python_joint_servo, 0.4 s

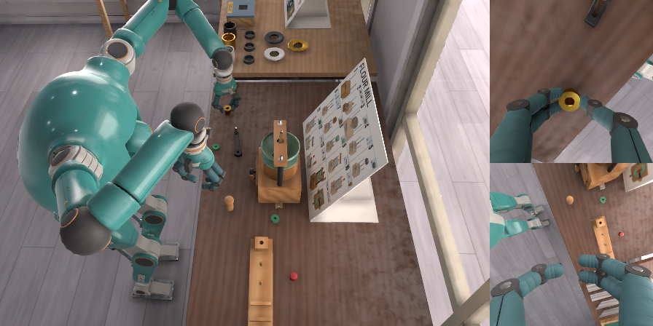R joints 140 88 -88 115 -57 100 -105, 386 -252 346, 0 0 -100, 96 -30 0, 19, tips 0 -19 129, 12 17 131, -12 17 130. L joints 93 92 -92 122 -93 63 -97, 397 333 34, 0 -1 -100, -85 -53 1, 21, tips 0 18 144, 12 -19 145, -12 -20 146. Torso joints 429. Base. Camera 549 -874 1221, -5 62 -79, 100 3 -3
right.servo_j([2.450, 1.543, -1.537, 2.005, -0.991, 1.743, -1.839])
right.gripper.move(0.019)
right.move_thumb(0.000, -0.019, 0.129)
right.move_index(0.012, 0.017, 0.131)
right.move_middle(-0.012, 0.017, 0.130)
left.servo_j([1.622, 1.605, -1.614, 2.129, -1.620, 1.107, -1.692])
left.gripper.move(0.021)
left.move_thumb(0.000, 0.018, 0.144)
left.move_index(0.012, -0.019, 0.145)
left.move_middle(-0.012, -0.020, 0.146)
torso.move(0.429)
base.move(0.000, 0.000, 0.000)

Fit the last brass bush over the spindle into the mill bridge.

right.servo_j([2.449, 1.544, -1.538, 2.004, -0.992, 1.742, -1.841])
left.servo_j([1.686, 1.603, -1.561, 2.139, -1.549, 1.195, -1.680])
left.gripper.move(0.006)
left.move_thumb(0.000, -0.001, 0.135)
left.move_index(0.012, -0.002, 0.139)
left.move_middle(-0.012, -0.002, 0.139)
